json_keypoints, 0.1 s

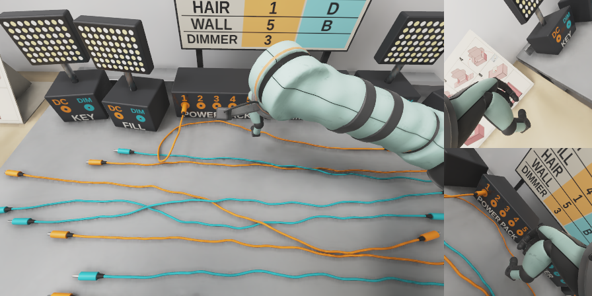R 560 -67 875, 0 -1 -100, 100 -1 0, 10, tips 15 23 91, 14 56 91, 5 36 63. L 555 595 885, 0 0 -100, -100 9 0, 11, tips 14 -23 90, 14 -56 91, 6 -37 62. Base. Head 0 34. Camera 242 2 1206, 61 0 -79, 0 -100 0
{"right": {"points": [559.8, -66.2, 995.4, 544.9, -66.9, 875.4, 575.3, -67.3, 875.5], "thumb": [14.6, 23.1, 90.6], "index": [14.5, 55.7, 91.5], "middle": [5.3, 36.4, 62.8]}, "left": {"points": [554.9, 594.8, 1005.3, 539.7, 596.1, 885.3, 570.6, 593.3, 885.4], "thumb": [14.2, -22.8, 90.2], "index": [14.4, -56.0, 91.5], "middle": [5.5, -36.9, 62.0]}, "base": [0.0, 0.0, 0.000], "head": [-0.002, 0.592]}

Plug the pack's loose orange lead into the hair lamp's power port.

{"right": {"points": [559.9, -65.4, 995.4, 545.0, -66.1, 875.3, 575.4, -66.4, 875.4], "thumb": [14.2, 22.3, 91.0], "index": [14.4, 56.3, 92.2], "middle": [5.2, 36.4, 62.9]}, "left": {"points": [555.1, 595.7, 1004.7, 539.7, 596.8, 884.6, 570.8, 594.1, 884.7], "thumb": [14.1, -22.6, 90.2], "index": [14.0, -56.0, 91.4], "middle": [5.5, -36.3, 61.6]}, "base": [0.0, -2.7, 0.000], "head": [-0.005, 0.589]}
